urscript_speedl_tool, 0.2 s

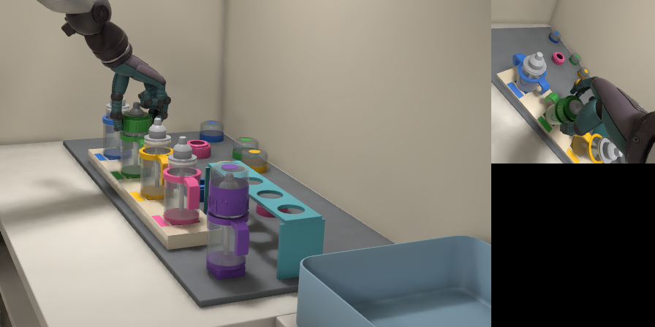R -185 374 1481, 0 100 -1, 73 1 69, 69, tips 15 5 124, 24 88 125, 6 88 126, -10 40 66, -22 39 60. Base. Camera 1315, 1 29 96, 100 -4 0

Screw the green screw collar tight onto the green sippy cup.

speedl(in_tool([0.002, 0.002, 0.000, -0.01, 0.00, -1.47]), a=5)
rq_move(72)
set_thumb([0.000, 0.000, 0.000])
set_index([0.000, 0.000, 0.000])
set_middle([0.000, 0.000, 0.000])
set_ring([0.000, 0.000, 0.000])
set_little([0.000, 0.000, 0.000])
set_base([0.000, 0.000, 0.00])
